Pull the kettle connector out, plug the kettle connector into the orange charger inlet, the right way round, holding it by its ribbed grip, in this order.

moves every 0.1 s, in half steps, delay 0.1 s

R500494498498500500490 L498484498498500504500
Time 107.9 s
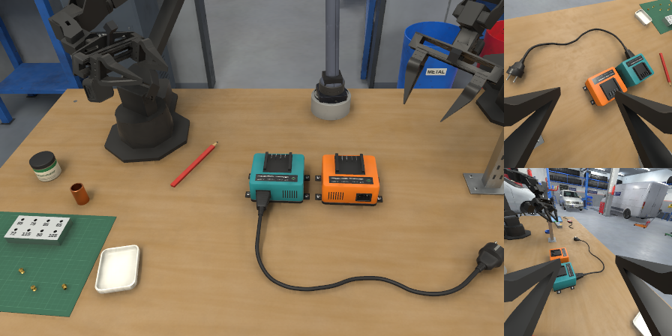C542 R453584405585520451453484413066 L568607395454582467423481561066

R513504491484486518500 L495480507496502504500
R532520477462462546500 L488474517497506506500
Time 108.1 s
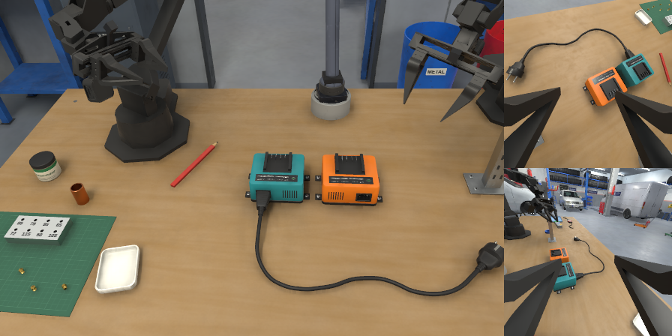C542 R453584405585520451453484413059 L568607395453582467423481561066

R551536467441440568500 L478460538493512509500
R562546461428424578500 L466444564491518513500
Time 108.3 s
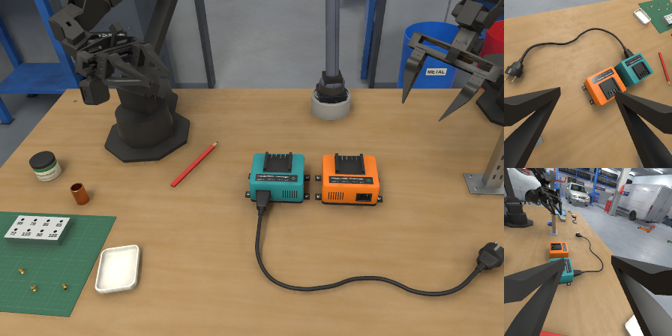C542 R455586404586526457465469412056 L567607396453582468424481562066

R567550465419414577500 L459424589490526517500
R567548467417406573500 L457410607488530519500
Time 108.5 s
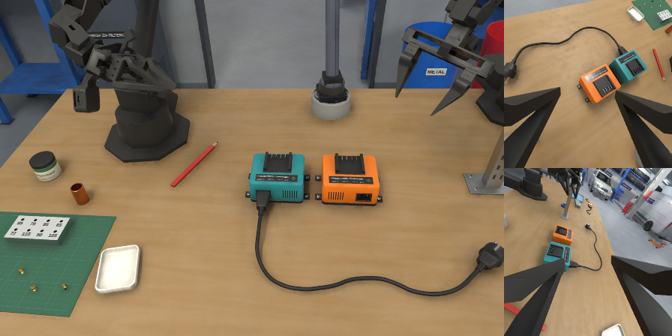C542 R460590401587538469492447415056 L564605401451581469427480565066

R565546469416400567500 L461408613488532521500
R563546469418394559500 L467410614490530521500
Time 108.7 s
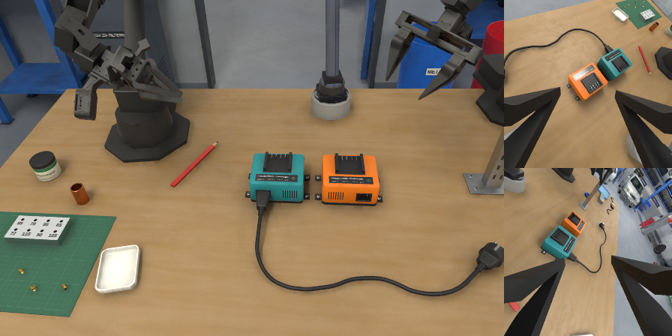C542 R465594399585550481525431432056 L561600409446579472433479571066

R561546470419390553500 L476420601492526519500
R561546470420386546500 L484432582494520517500
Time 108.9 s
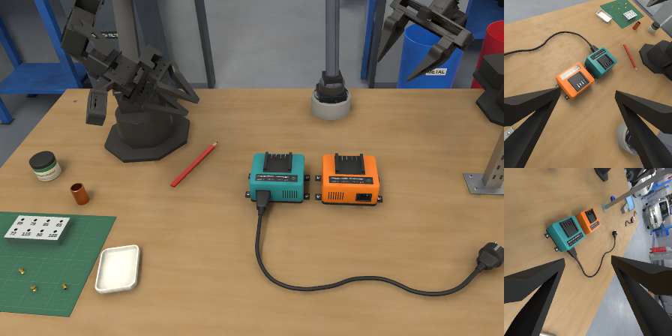C542 R469598397579560493553425459056 L558596417441576475440478577066

R559546472424384540500 L494446557495514515500
R558546476427380534500 L499456532495508511500
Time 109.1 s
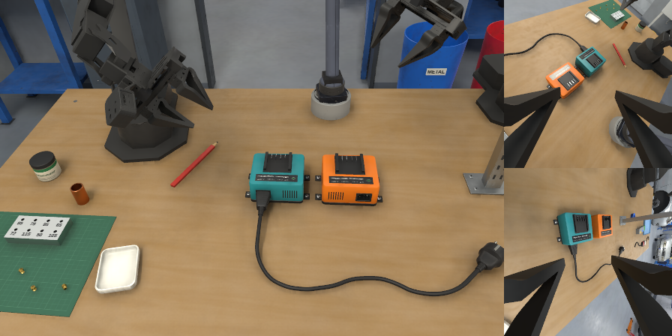C542 R473602395572570503570428494056 L556593423437575478445478580066

R554546476431376529500
R552544477432372525500
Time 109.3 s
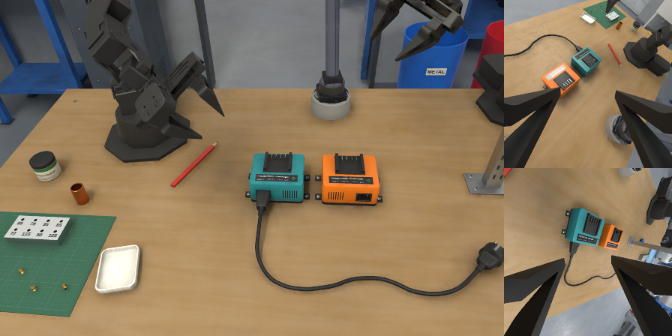C542 R477606394563577510572438531056 L556592426436574478447477581066

R550544479436370523500
R548544479440368520500
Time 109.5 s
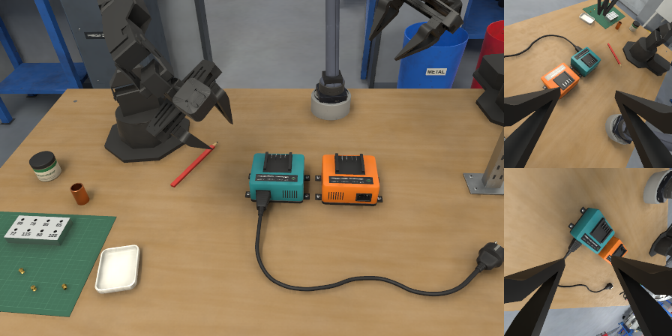C542 R481610392552584516559451565056 L556592426436574478447478582066

R546544477444368518500
R546544475447366515500
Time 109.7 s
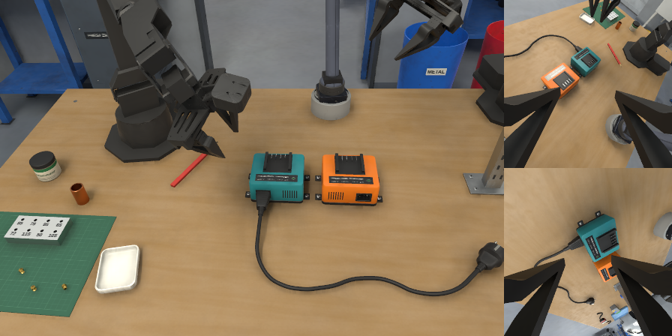C542 R484614391541589518533467588056 L556592426436574478447478582066

R544546475449366513500
R542548476453364513500
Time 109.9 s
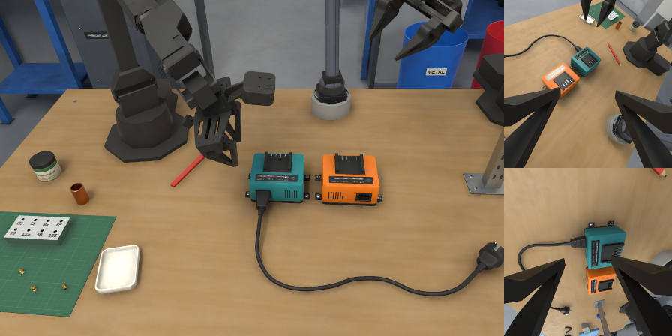C542 R487618389530594519499481598056 L556592426436574478447478582066

R538550476457362510500
R534550476461362512500
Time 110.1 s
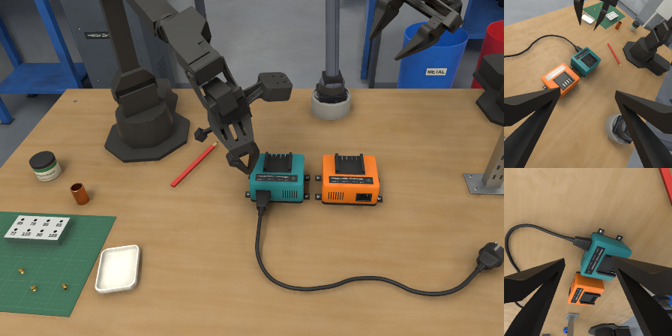C542 R490622387520597516463492592056 L556592426436574478447478582066

R528554481465362512500
R523560486469362513500
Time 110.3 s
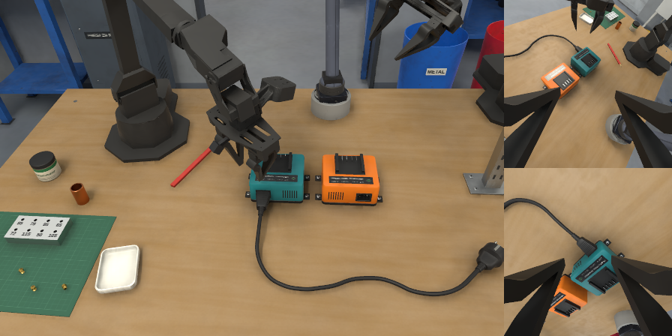C542 R492627386511599513431498572056 L556592426436574478447478582066

R519562488475380513500
R517560490481412510500
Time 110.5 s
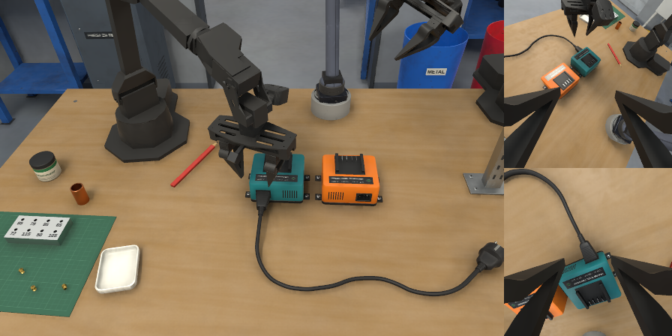C542 R493632385504600508409500541056 L556592426436574478447478582066

R511554493489448507500
R508546497
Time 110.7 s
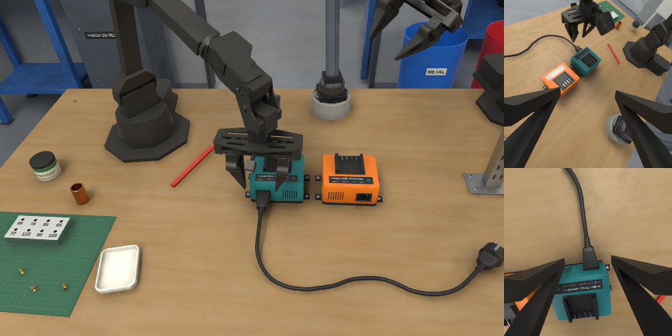C542 R495637384499600503402499519056 L556592426436574478447478582066

R504532498
R504518500
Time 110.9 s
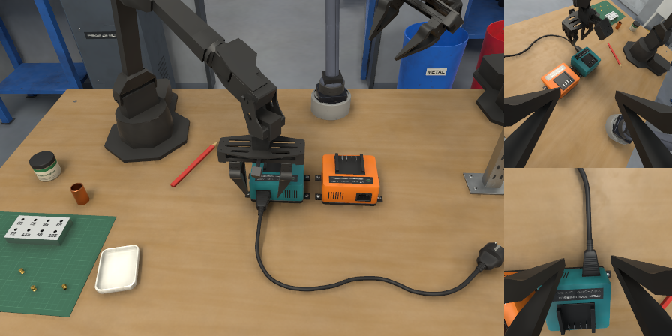C542 R495640384498600502401498513056 L556592426436574478447478582066

R502508500
hold
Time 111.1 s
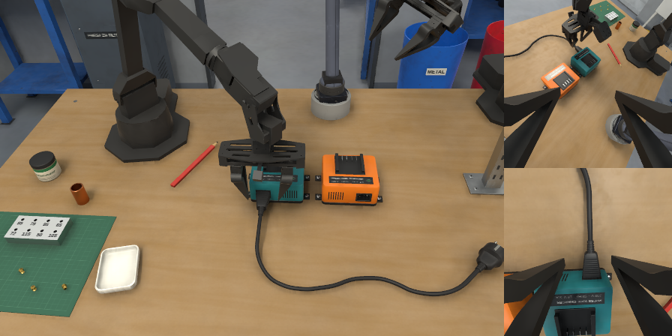C542 R495642384498600502401498512056 L556592426436574478447478582066

hold
hold
hold
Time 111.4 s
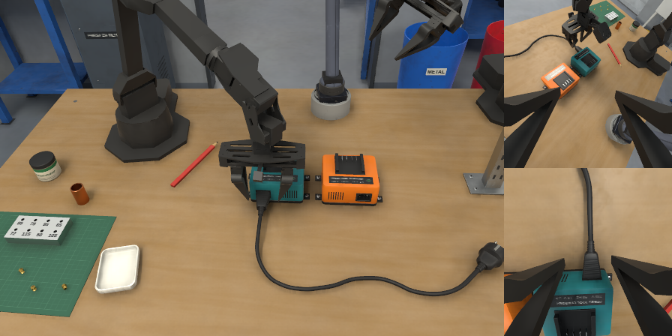C542 R495642384498600502401498512056 L556592426436574478447478582066

hold
R498496496497502488490
R495500494496504478482
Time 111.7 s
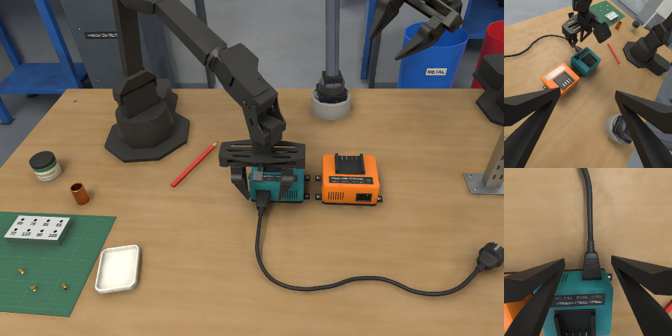C542 R495642384498600502401498512055 L556592426436574478447478582066

R494522501500506480500
R495534507501506488500
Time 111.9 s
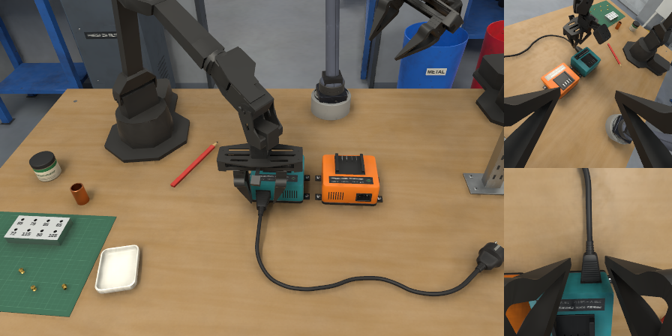C542 R494645384502600503401501513038 L556592426436574478447478582066

R501530508
R503522506500502498500
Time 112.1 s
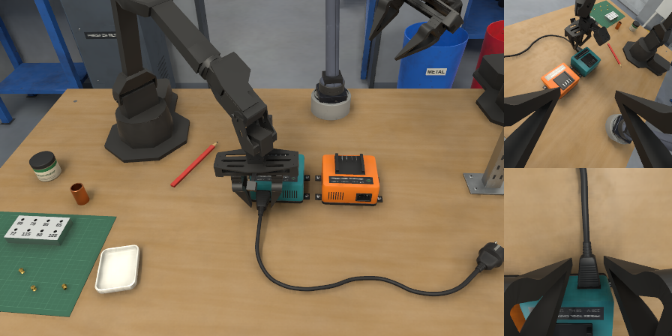C542 R494648385505600503401504514038 L556592426436574478447478582066

R502514504
hold
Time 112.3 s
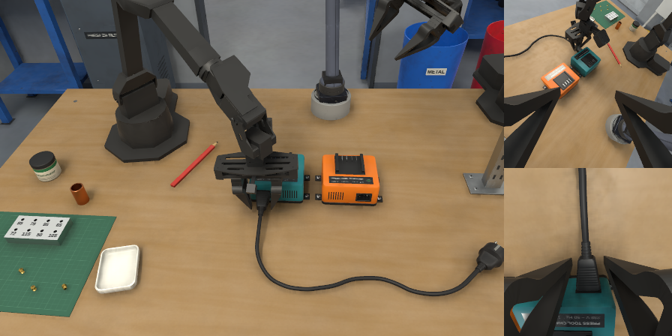C542 R494650385505600503401504515038 L556592426436574478447478582066

hold
hold
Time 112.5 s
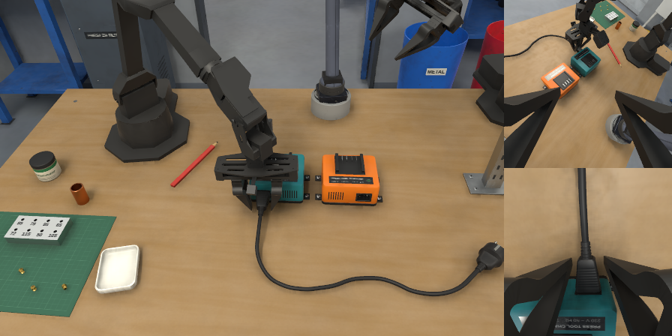C542 R494650385505600504401504515038 L556592426436574478447478582066

R502500502500500498462
hold
hold
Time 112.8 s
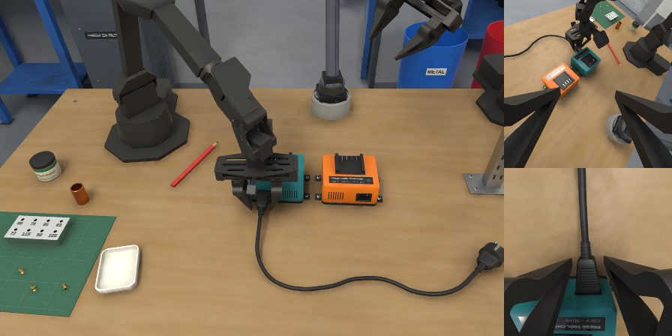C542 R494650385505600504401504515038 L556592426436574478447478582066

R502498500
hold
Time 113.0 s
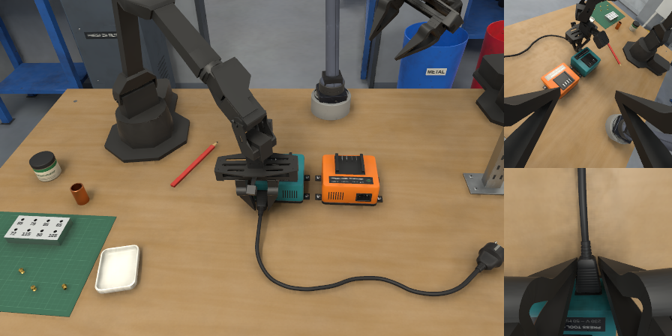C542 R494651386505600504401505515023 L556592426436574478447478582066

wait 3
R506490479493492495500
R506484461489490491500
